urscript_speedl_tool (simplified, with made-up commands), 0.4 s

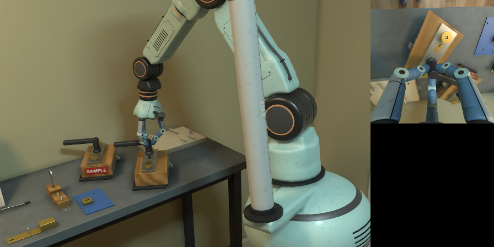R -156 528 1276, -9 100 -1, -100 -9 -3, 15, tips 0 -14 145, 14 8 146, -15 8 146. Base. Camera 654, -2 35 94, 100 6 0

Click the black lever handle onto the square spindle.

speedl(in_tool([-0.001, -0.003, 0.026, 0.00, 0.00, 0.00]), a=5)
rq_move(254)
set_thumb([0.000, 0.000, 0.000])
set_index([0.000, 0.000, 0.000])
set_middle([0.000, 0.000, 0.000])
set_base([0.000, 0.000, 0.000])
